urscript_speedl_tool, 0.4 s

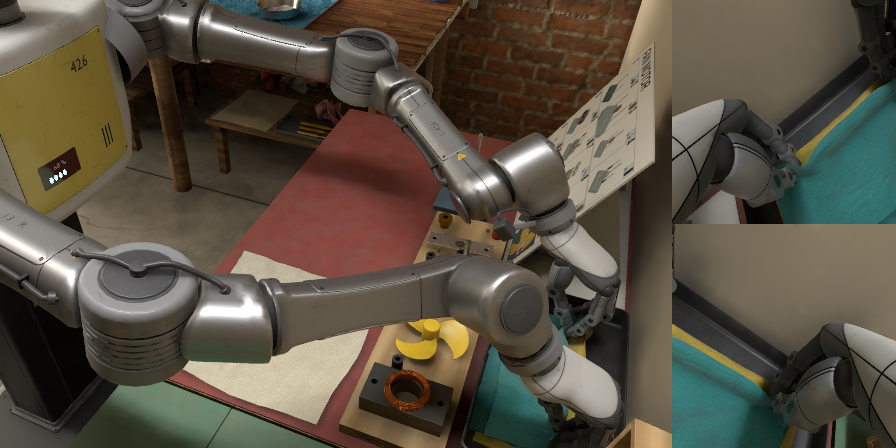R 275 634 402, 2 100 5, 93 0 -36, 0, tips 18 49 132, 25 60 135, 6 57 134, -11 54 131. L 332 635 570, -3 100 -5, -85 0 52, 0, tips 19 -51 132, 28 -62 135, 7 -61 135, -11 -55 132. Base. Camera 677, 0 63 78, 100 -1 0

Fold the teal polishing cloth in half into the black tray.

speedl(in_tool([0.000, 0.000, 0.006, 0.00, 0.00, 0.00]), a=5) # right
rq_move(228) # right
set_thumb([-0.013, -0.095, 0.040]) # right
set_index([0.009, 0.056, 0.021]) # right
set_middle([0.001, 0.036, 0.013]) # right
set_ring([0.000, 0.022, 0.000]) # right
speedl(in_tool([-0.002, -0.006, 0.004, 0.00, 0.00, 0.00]), a=5) # left
rq_move(227) # left
set_thumb([-0.013, 0.097, 0.038]) # left
set_index([0.009, -0.053, 0.019]) # left
set_middle([0.000, -0.033, 0.012]) # left
set_ring([0.000, -0.022, 0.000]) # left
set_base([0.000, 0.000, 0.000])
